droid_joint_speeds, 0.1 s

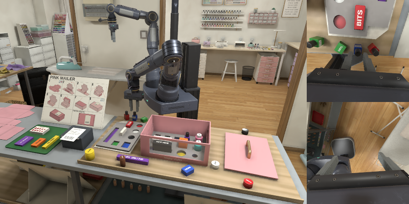R joints 26 -3 24 78 -19 103 -6, 345 -343 433, 0 0 -100, 0 -100 0, 110. L joints -119 -34 -111 135 -67 59 113, 303 234 85, 0 0 -100, 84 -54 0, 28. Torso joints 563. Base. Camera 520 1418 655, -25 -88 -40, -96 27 0

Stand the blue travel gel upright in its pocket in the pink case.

[-0.01, 0.01, 0.01, -0.03, -0.01, 0.03, 0.01, 0.00, -0.03, -0.35, -0.06, 0.03, -0.40, 0.13, 0.28, 0.75, -0.009, 0.000, 0.000, 0.00]
